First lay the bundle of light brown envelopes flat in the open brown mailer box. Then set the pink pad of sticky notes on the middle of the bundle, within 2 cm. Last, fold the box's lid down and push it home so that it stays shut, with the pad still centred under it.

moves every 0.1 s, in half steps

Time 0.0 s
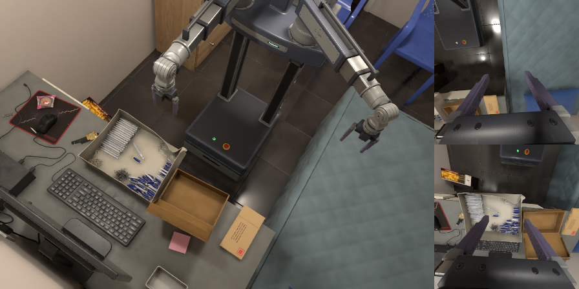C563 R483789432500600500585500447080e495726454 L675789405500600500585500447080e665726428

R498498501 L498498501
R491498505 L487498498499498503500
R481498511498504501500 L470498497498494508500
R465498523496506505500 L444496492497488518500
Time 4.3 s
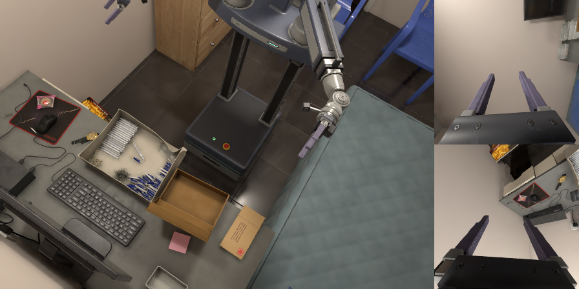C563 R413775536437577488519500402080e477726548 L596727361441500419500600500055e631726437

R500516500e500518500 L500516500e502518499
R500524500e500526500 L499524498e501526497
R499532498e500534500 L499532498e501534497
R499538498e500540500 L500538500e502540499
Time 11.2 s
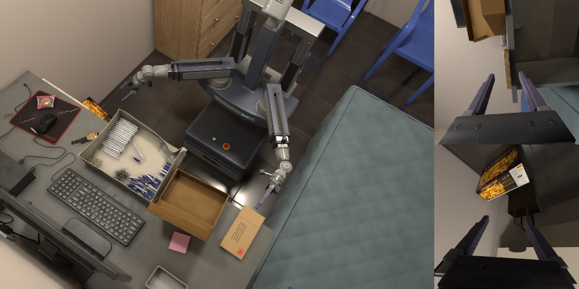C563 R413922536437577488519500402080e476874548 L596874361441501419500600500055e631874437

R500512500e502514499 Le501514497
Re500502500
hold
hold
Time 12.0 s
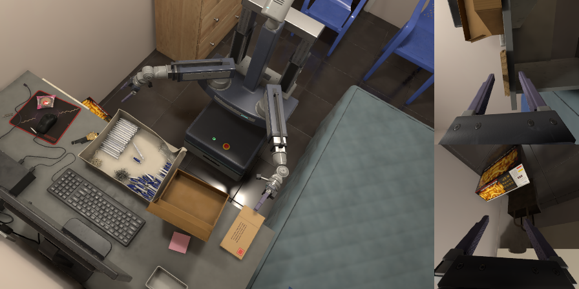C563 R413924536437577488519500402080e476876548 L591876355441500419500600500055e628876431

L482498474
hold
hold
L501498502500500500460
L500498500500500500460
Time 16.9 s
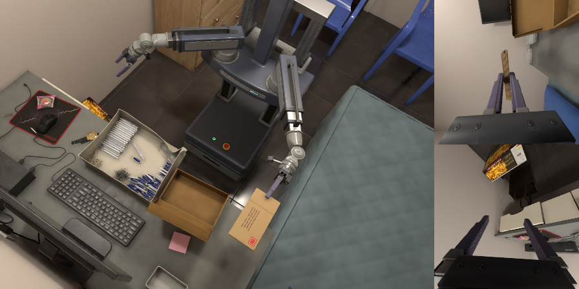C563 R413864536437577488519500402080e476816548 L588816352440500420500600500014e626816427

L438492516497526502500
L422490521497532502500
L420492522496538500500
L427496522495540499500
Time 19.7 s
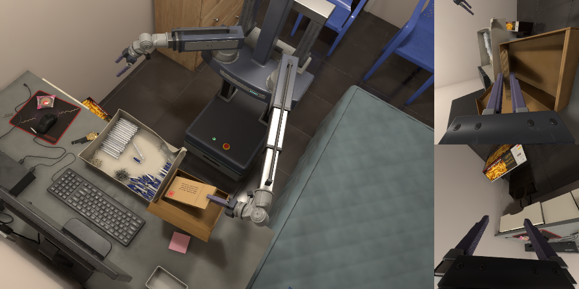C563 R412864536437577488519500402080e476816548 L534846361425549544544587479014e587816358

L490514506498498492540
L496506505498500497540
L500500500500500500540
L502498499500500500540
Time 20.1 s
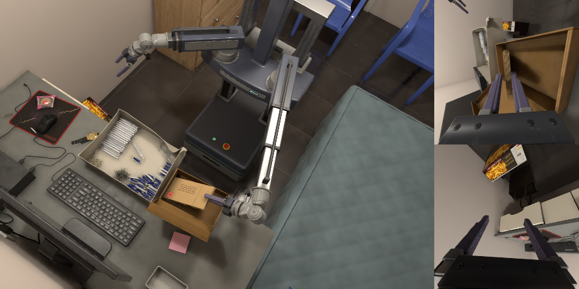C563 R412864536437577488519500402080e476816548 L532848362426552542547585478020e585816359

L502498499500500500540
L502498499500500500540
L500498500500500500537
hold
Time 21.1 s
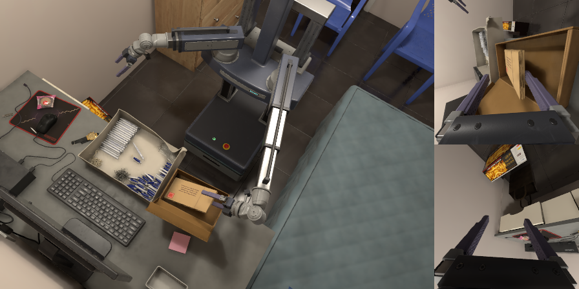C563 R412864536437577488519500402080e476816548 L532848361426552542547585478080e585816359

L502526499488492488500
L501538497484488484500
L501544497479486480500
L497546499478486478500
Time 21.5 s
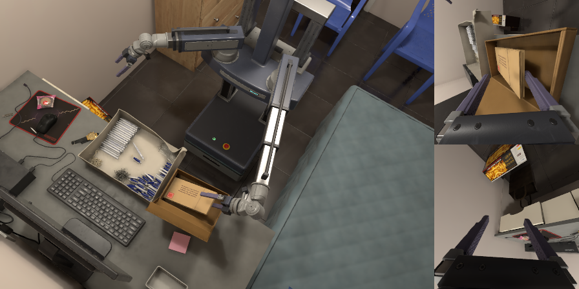C563 R412864536437577488519500402080e476816548 L532855361429563532557578473080e583816365

L496544500476486479500
L495540499476488479500
L496538498474488480500
L499532498474488480500
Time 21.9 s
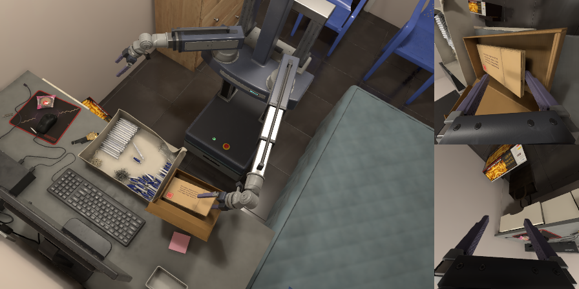C563 R412864536437577488519500402080e476816548 L532863361436575517568566468080e579816375

L501528497475490482500
L499522498476492484500
L499518498479492485500
L500514500479492485500
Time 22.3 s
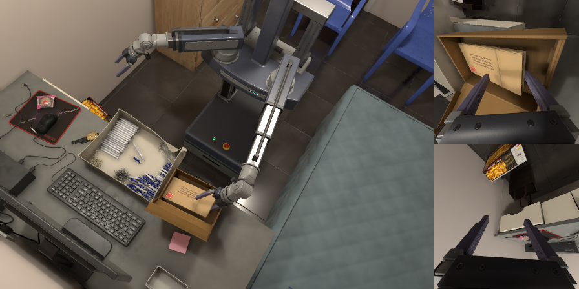C563 R412864536437577488519500402080e476816548 L531868360446584498579549463080e574816385

L499510498480494486500
L501508497481494488500
L501506497482496490500
L502504499485496490500
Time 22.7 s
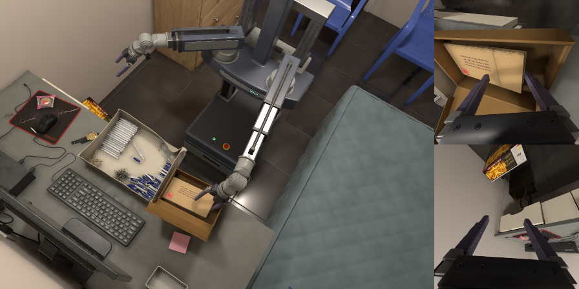C563 R412864536437577488519500402080e476816548 L531870360453587486584538461080e570816392

L502502499486496492500
L509500495491498493500
L516500492
L516500492
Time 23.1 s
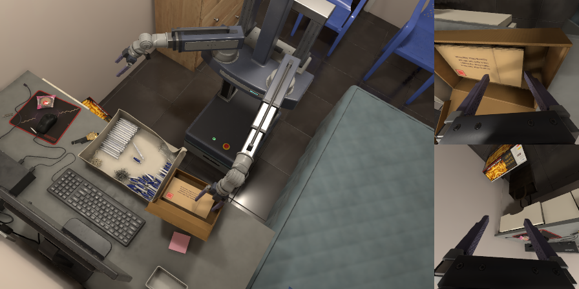C563 R412864536437577488519500402080e476816548 L533871359458588478586531459080e569816395

L508498498
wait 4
L502498499
hold
hold
hold
L503490501491500505500
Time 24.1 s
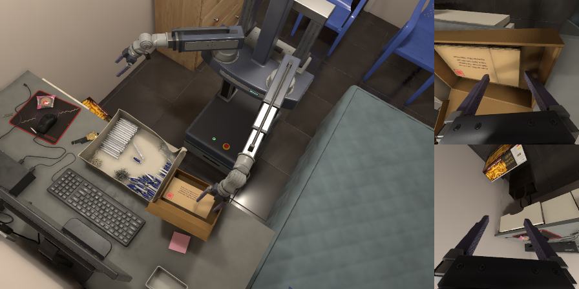C563 R412864536437577488519500402080e476816548 L534871359458588479586531460080e570816395

L503482501482500509500
L503470505473500514500
L500460504468500517500
L499450505466500521500
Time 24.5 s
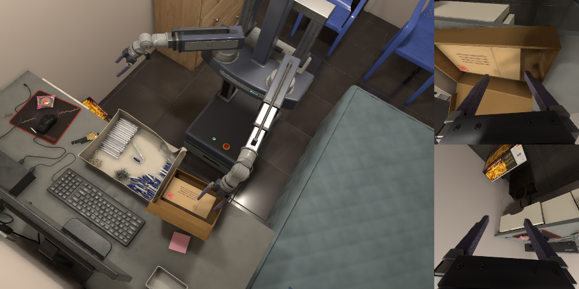C563 R412864536437577488519500402080e476816548 L534866359452580465584531455080e575816404

L496442505465500523496
L500440496470506525500
L506444478478512525482
L519458442487516522500
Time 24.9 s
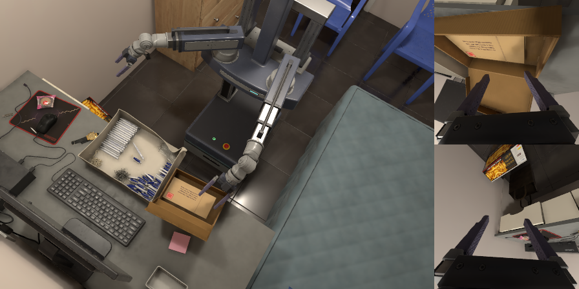C563 R412864536437577488519500402080e476816548 L534857359441566453578533447079e582816411

L531468412494518517474
L541476397498520515500
L542474395500522516483
L547472402504524519500
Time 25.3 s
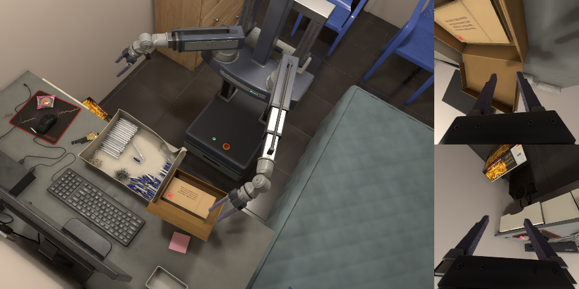C563 R412864536437577488519500402080e476816548 L541850340426555460565540435040e593816389

L550468405505526520488
L544466406506526522500
L526466407510522520482
L487480412515518514500
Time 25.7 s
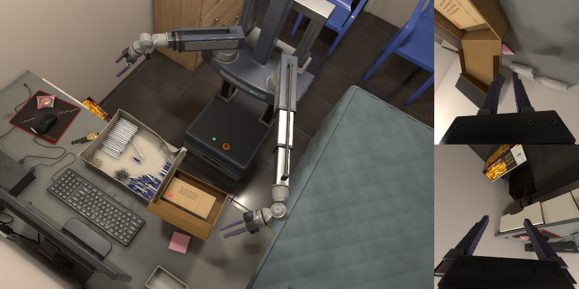C563 R413864536437577488519500402080e476816548 L549844321414545476547551428020e606816361

L451496415519514505481
L421510422520512498500
L412514434520510495500
L402510477514506496500
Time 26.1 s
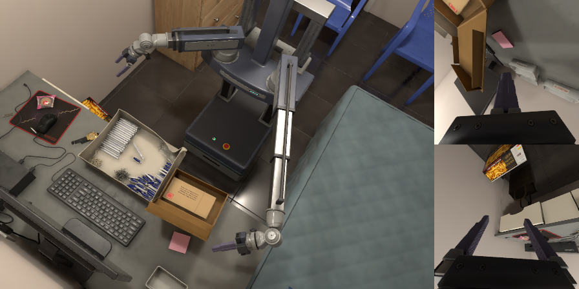C563 R412864535437577488519500402080e476816548 L539845307412546489540560431000e596816336

L404502518
L428486543499500505500
L466472541498500513500
L500458539498500520500
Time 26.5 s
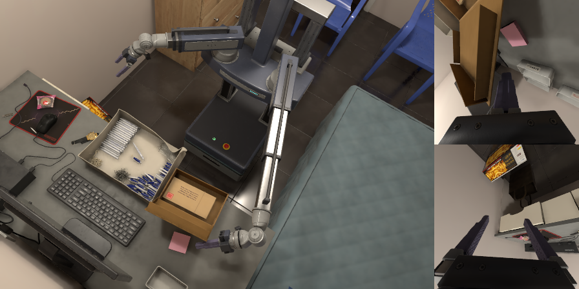C563 R412864535437577488519500402080e476816548 L522844310411544492537563432000e584816339

L515450545498500524500
L526446555497500525500
L529448560498500524500
L527458556498500520500
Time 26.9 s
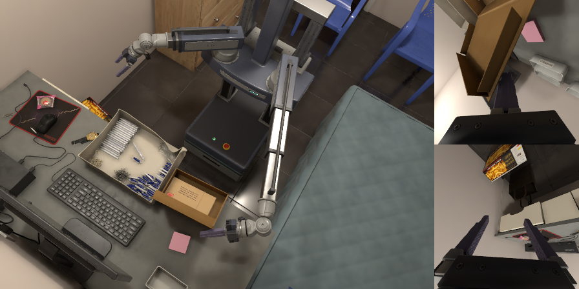C563 R412864536437577488519500402080e476816548 L526834320405530492527567431000e591816350

L519470544499500514500
L513484525
hold
hold
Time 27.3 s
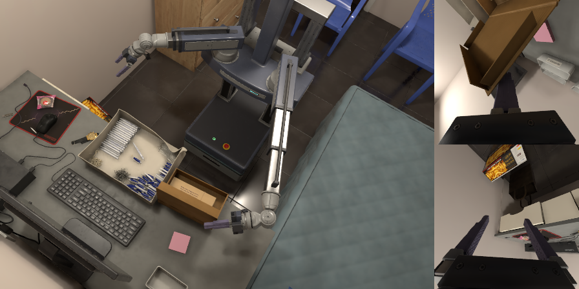C563 R412864536437577488519500402080e476816548 L529831326403524492523569431000e594816356

L500498500
hold
L493500488499500498500
L481506465498500497500
L468518450494504490500
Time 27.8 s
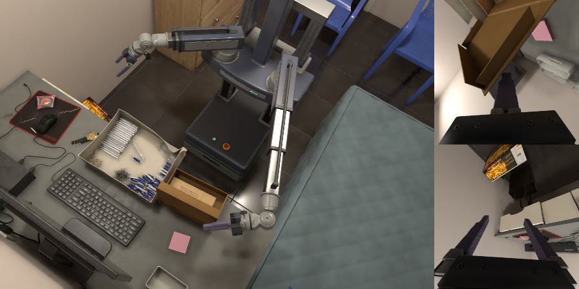C563 R413864536437577488519500402080e476816548 L528831323403525491523568431000e593816353

L460534445487512482500
L459542459479518477500
L466546474477520477500
L473544490474518476500
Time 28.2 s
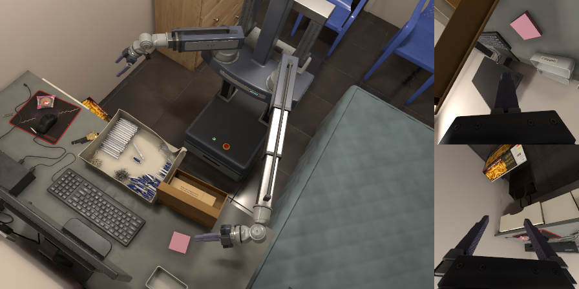C563 R412864535437577488519500402080e476816548 L520839315407537498524556421000e584816341

L478542499475518478500
L482536506479516480500
L489528504484512484500
L493520504488508488500
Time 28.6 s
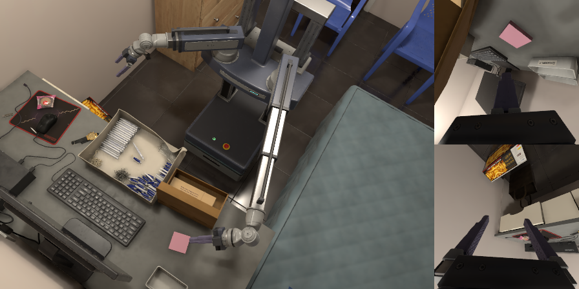C563 R412864535437577488519500402080e476816548 L516846315413549501522541411000e577816338

L496514505493506492500
L496508505495504496500
hold
hold
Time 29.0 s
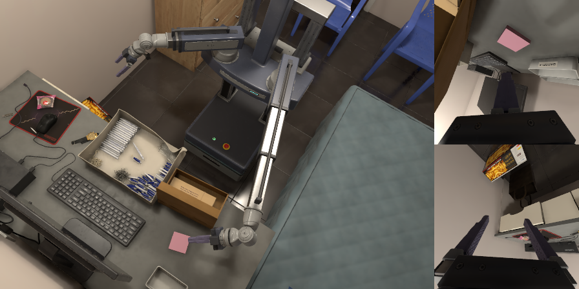C563 R412864536437577488519500402080e476816548 L515848315415552502520536409000e576816339

L500498500500500500500
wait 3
R500502500 L503502501
R500514500e500516500 L503514501e502516499
R500532500e500532500 L500532500e499532498
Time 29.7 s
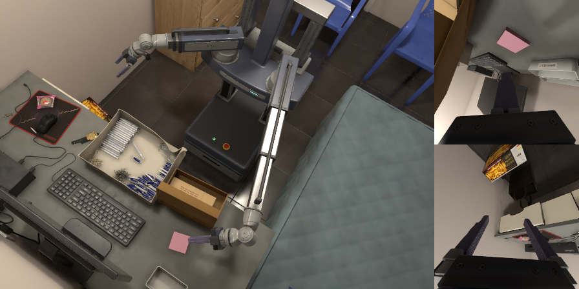C563 R412865535437577488519500402080e476817548 L516850315415552502520536409000e576817339

R500550500e497544499 L500550500e496544498
R500560500e495550499 L500560500e495550499
R501558502e495550499 L500558500e497550499
R503556501e497548499 L500554500e497548499
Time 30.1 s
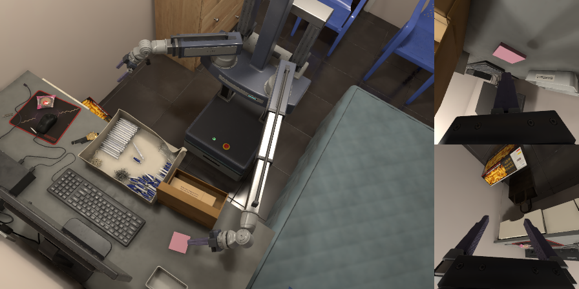C563 R412876536438578488519500402080e476826548 L515861315416553502521536409000e575826338

R503552501e500548500 L501550502e499548498
R500542500e505548501 L501540502e504548500
R500526500e505534501 L501524502e504534500
L502508499
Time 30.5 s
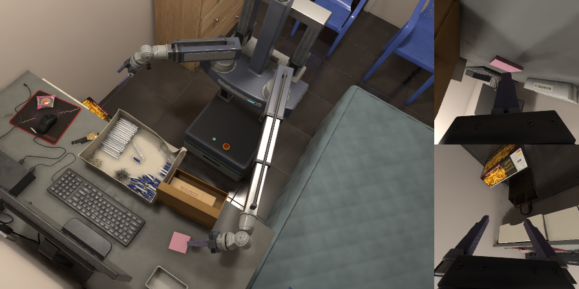C563 R412884535437577488519500402080e476835548 L515868315415552502520536409000e576835339

hold
hold
hold
L479494508498508501500
L458494516498514504500
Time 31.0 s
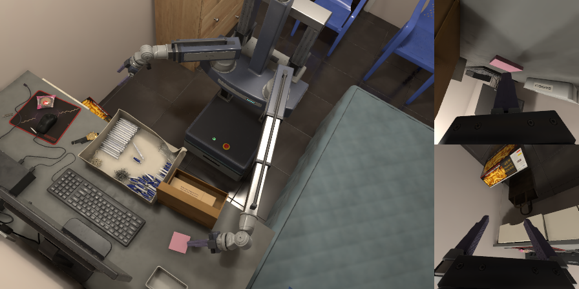C563 R413883535437577488519500402080e476835548 L515868316415552503519536409000e575835338

L448502522499514498500
L458512523500508493500
L474518518500504488500
L487520510500500488500
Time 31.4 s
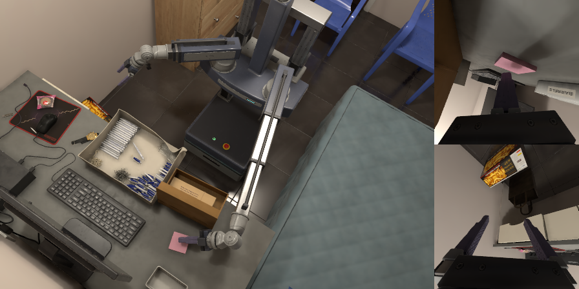C563 R413883535437577488519500402080e476835548 L506870320417555508514535407000e566835338

L498520501500500488500
L502518499500500488500
L520510490499496494500
R500498500 L540506481500490496500
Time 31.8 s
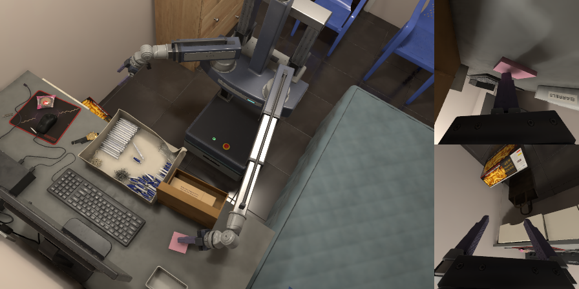C563 R413883536437577488519500402080e476835548 L506872320420560508516534407000e564835338

L558506472501486497500
L561506473501486497500
L569506475500486496500
L570506481500486496500
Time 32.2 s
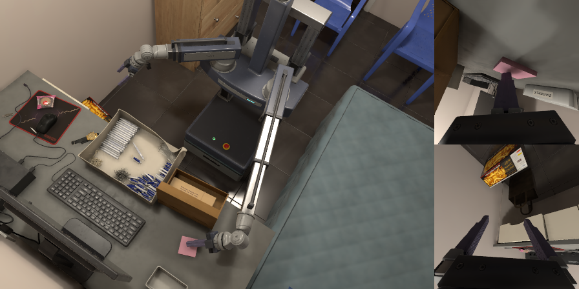C563 R412883536437577488519500402080e476835548 L517872316420560501524534409000e574835339

L572506487500486496500
L570506493501484497500
L572506499501484497500
R500498500 L570506505501486497500
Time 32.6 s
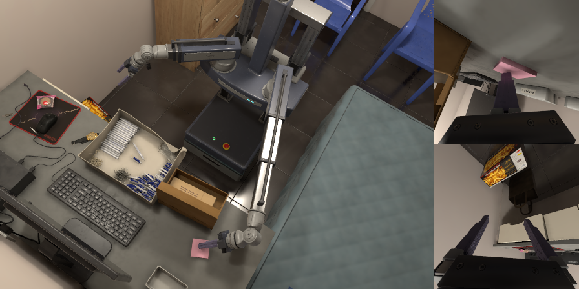C563 R413883536437577488519500402080e476835548 L529872314420559493533534412000e585835343

L563506509500488496500
L555504509501490497500
L536492509500492504500
L520476502498498513512
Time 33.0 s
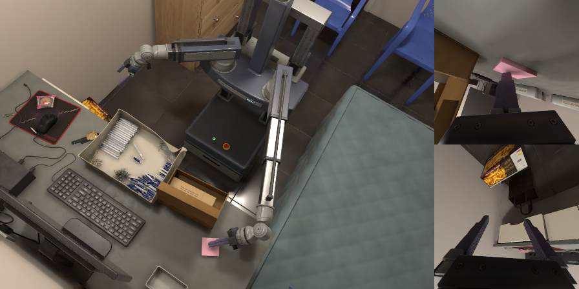C563 R412883536437577488519500402080e476835548 L539872316420559487539534414000e594835349

L504462500490506518500
L501460497482514517532
R500498500 L499470498477522512500
L499484498477528504540
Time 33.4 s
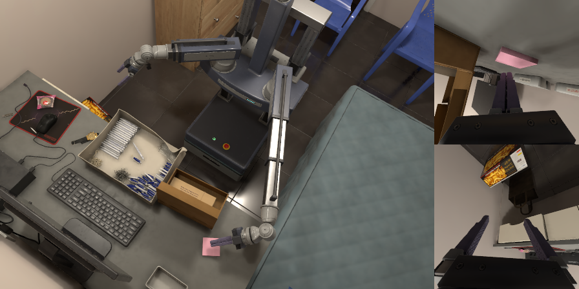C563 R412883536437577488519500402080e476835548 L540866316413549489528529408006e598835348

L497496499476530498540
L497504499474528495540
L499510498474526492540
L498512497477524493540
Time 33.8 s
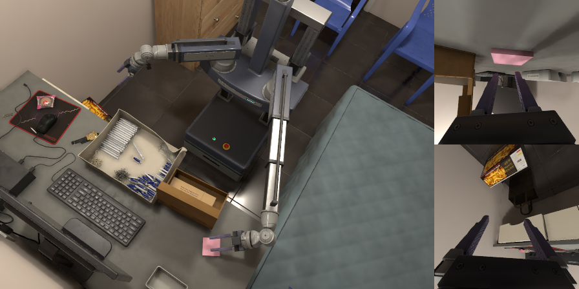C563 R412883535437577488519500402080e476835548 L539866315413550497510512401042e598835342

L499510498483518494534
L499506498488512496529
L500506500492508495500
L499504498493506497500
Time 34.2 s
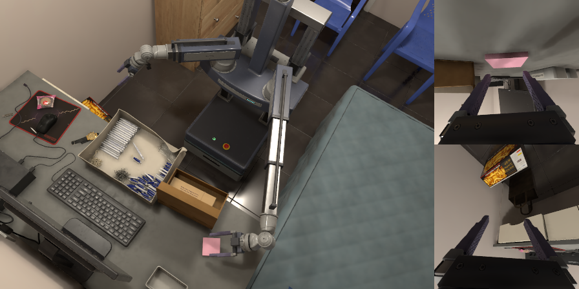C563 R412883535437577488519500402080e476835548 L539868315415552501501503400073e596835339

hold
hold
hold
L497508499499502494500
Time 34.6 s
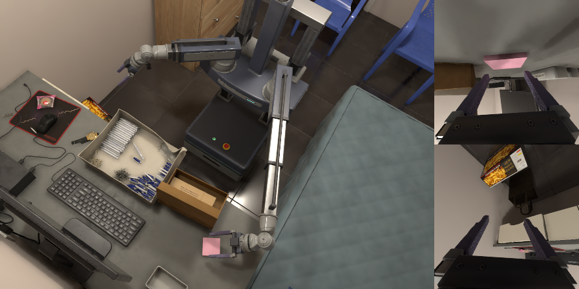C563 R412883535437577488519500402080e476835548 L539869315416553501499500400080e596835339

L495518496500502488500
L493520497500502488500
L496516498501502490500
L498512501500500493500
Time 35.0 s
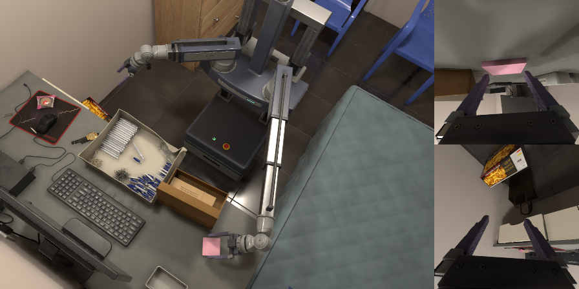C563 R412883535437577488519500402080e476835548 L538873314420560503497500400080e593835337

L500510500500500493500
L501510502499500494500
L500510500499500494500
hold
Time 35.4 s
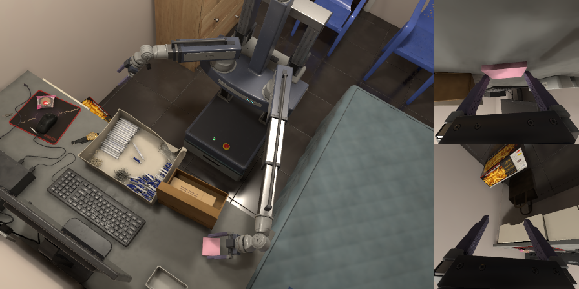C563 R412883535437577488519500402080e476835548 L538875314422563502497500400080e591835337

hold
L502498499500500500500
L503498501500500500460
L501498502500500500460
L501498502500500500460
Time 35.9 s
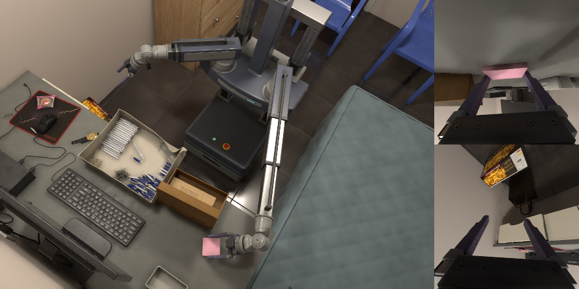C563 R412883535437577488519500402080e476835548 L538875314423563502498500400076e591835338

L500498500500500500460
L500498500500500500490
L500498500500500500490
L500498500500500500490
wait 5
R500494500 L500494500
R500480500e500482500 L500482500e500482500
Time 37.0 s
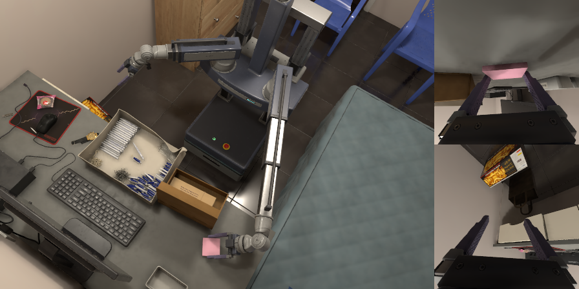C563 R412883535437577488519500402080e476835548 L538875314423563502498500400075e591835337

R501462502e503466501 L501464502e500466500
R501446502e505454501 L501446502e503454501
R501438502e507450500 L501438502e505450501
R500436500e507450500 L500436500e504450500
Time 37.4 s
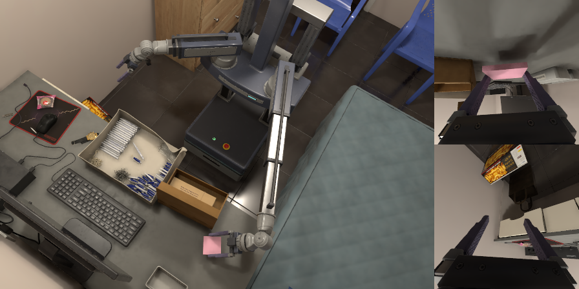C563 R413873536436576488519500402080e477827548 L538865314422563502498500400075e591827337

R500440500e504450500 L500440500e503450501
R500452500e496452498 L500452500e497452499
R500470500e495466499 L500470500e496466500
hold
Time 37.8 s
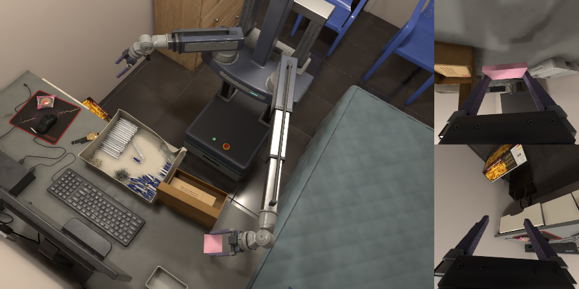C563 R412866535437577488519500402080e476818548 L538857314423563502497500400075e591818337

hold
L521500508500494500500
L545498520503486501500
L566496537505474501500
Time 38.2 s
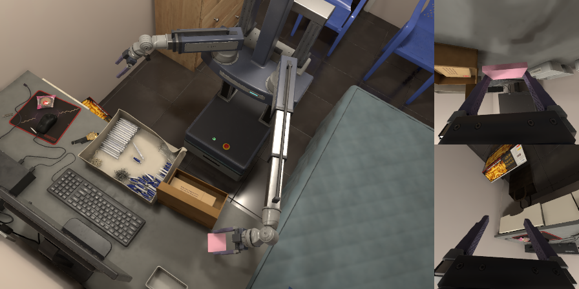C563 R412866535437577488519500402080e476818548 L544858316423563498504501400075e595818341

L572496550507466500500
L568498559507462500500
L554496568508460502500
L525496576508460502500
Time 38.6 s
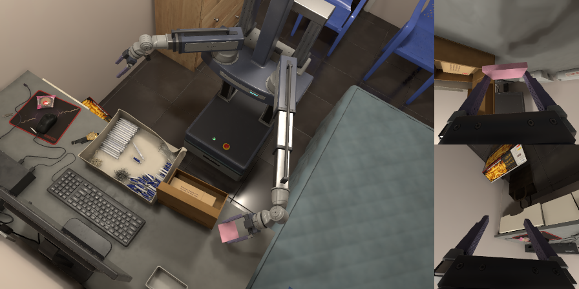C563 R412866535437577488519500402080e476818548 L555857328424563481529507405075e605818362

L497498585509460504500
L469498593509462504500
L453498593507462503500
L444496589504462502500
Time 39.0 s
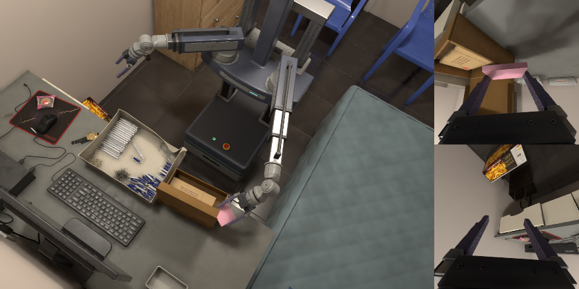C563 R412866535437577488519500402080e476818548 L549857346430563465553513416075e600818389

L437494586501460502500
L432494580498460501500
L426496575497460499500
L421498559495460496500
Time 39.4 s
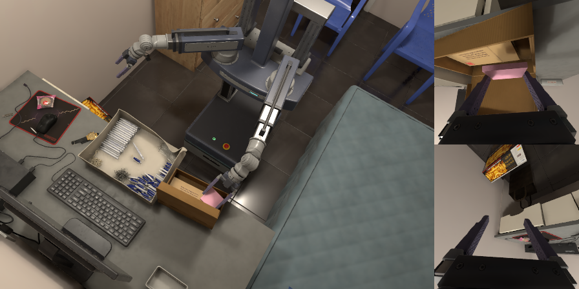C563 R412866536437577488519500402080e476818548 L535857362442562447574512434075e584818415

L420502541495462491500
L417504521496464489500
L423504508496468489500
L438500497496476489500
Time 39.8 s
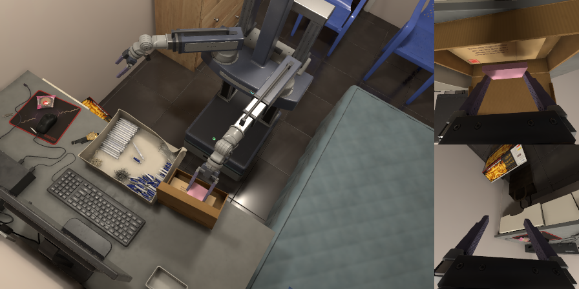C563 R412866535437577488519500402080e476818548 L519858366461563433588503452075e561818427

L458498492495482491500
L478498494
hold
hold
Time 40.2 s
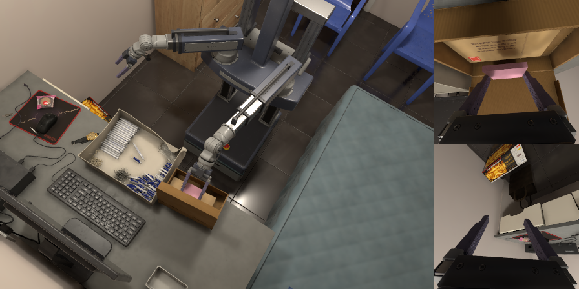C563 R412866536437577488519500402080e476818548 L515857365467563430590500457075e552818428

hold
hold
R502502499 L502504499
R502516499e500518500 L502516499e500518500
R502534499e500534500 L502534499e499534498
